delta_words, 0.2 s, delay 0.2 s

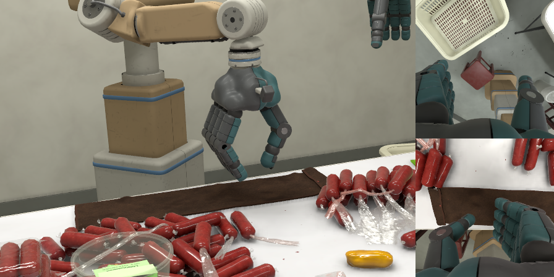R 63 327 1027, 1 100 1, -96 2 -27, 44, tips 0 -37 180, 43 33 184, 14 33 184, -14 33 184, -43 33 184. L 479 163 1566, 0 100 0, -47 0 -88, 156, tips 0 97 180, 43 -93 183, 14 -93 183, -14 -93 183, -43 -93 183. Camera 1157, -1 27 96, 100 5 0

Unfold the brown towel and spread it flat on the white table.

R right 73 down 13 away 18 cw 1 close 1t500500500i500500500m500500500r500500500l500500500 L right 0 tipaway 0
